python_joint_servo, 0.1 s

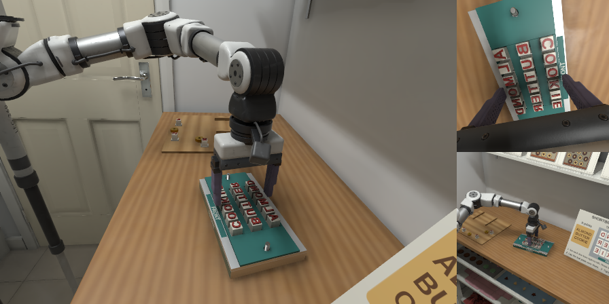R joints -12 105 98 90 75 83 11, 709 -301 57, 1 1 -100, -100 -5 -1, 95. Torso joints 628. Base. Camera 571 -639 329, 26 85 -45, 96 -26 5
arm.servo_j([-0.203, 1.837, 1.709, 1.569, 1.311, 1.447, 0.193])
arm.gripper.move(0.095)
torso.move(0.628)
base.move(0.000, 0.000, 0.000)

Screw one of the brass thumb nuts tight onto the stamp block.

arm.servo_j([-0.345, 1.878, 1.672, 1.682, 1.283, 1.451, 0.151])
arm.gripper.move(0.055)
